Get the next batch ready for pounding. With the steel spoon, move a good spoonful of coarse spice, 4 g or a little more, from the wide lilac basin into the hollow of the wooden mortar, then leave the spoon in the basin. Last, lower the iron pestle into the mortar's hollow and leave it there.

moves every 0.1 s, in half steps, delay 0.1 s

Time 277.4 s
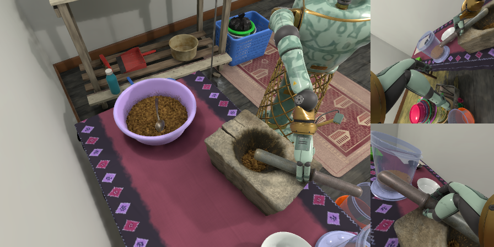C552 R578654324526592471451487414019t512523604i517556605m504554606e573602412 L642623364500600500524499597081t513510603i518411604m503411605e701580408

R508470528492500491500e485480511
R502468528492500491500t506528489m500488494e480484512
R498472524492500488500
R491480523490500484500
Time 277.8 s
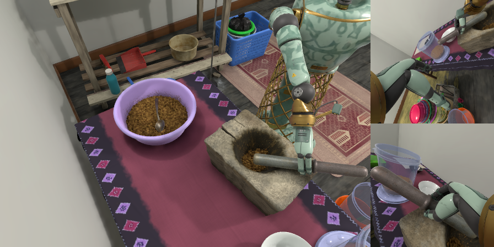C552 R579649327533589467451486414019t509523604i517554605m504555606e570595416 L643622365500600500524500597081t513510603i518411604m503411605e702580409

R486488522490500481500t509528489
R483488520488500480500
R485488521488500480500
R487490521490500484500
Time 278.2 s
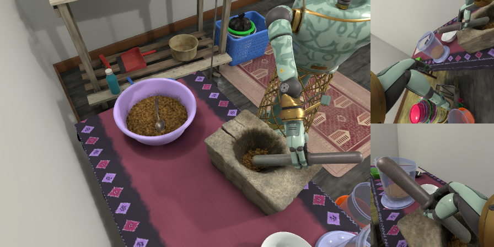C552 R576646330543581461449487415018t511523604i517554605m503554606e565593419 L643622365500600500524500597081t513510603i518411604m503411605e702580408

R493492518492500488500
hold
R506494508498500499500
hold
